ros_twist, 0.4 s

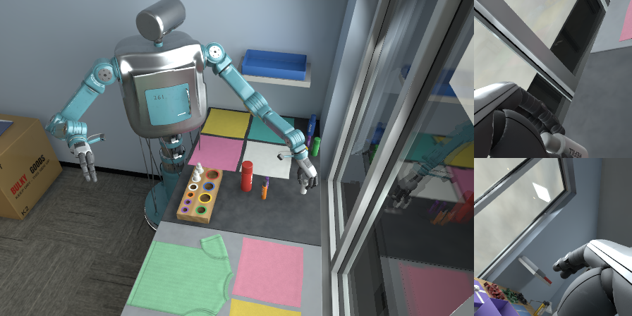R 558 -350 383, 74 7 -67, 66 6 74, 96, tips 15 -12 123, 21 106 124, 4 106 125. L 616 480 97, 0 0 -100, -91 -41 0, 21, tips 15 -26 124, 21 -61 126, 4 -63 125. Base. Camera 1444 -196 1193, -68 28 -68, 36 93 2

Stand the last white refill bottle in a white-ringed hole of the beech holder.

right_twist: {linear: {x: 0.000, y: 0.000, z: 0.000}, angular: {x: 0.00, y: 0.00, z: 0.00}}
right_gripper: {position: 0.096}
right_thumb: {thumb_x: 0.000, thumb_y: 0.000, thumb_z: 0.000}
right_index: {index_x: 0.000, index_y: 0.000, index_z: 0.000}
right_middle: {middle_x: 0.000, middle_y: 0.000, middle_z: 0.000}
left_twist: {linear: {x: 0.011, y: -0.076, z: 0.018}, angular: {x: -0.02, y: -0.01, z: -0.09}}
left_gripper: {position: 0.006}
left_thumb: {thumb_x: 0.000, thumb_y: 0.000, thumb_z: 0.000}
left_index: {index_x: 0.000, index_y: 0.000, index_z: 0.000}
left_middle: {middle_x: 0.000, middle_y: 0.000, middle_z: 0.000}
cmd_vel: {linear: {x: 0.000, y: 0.000}, angular: {z: 0.000}}
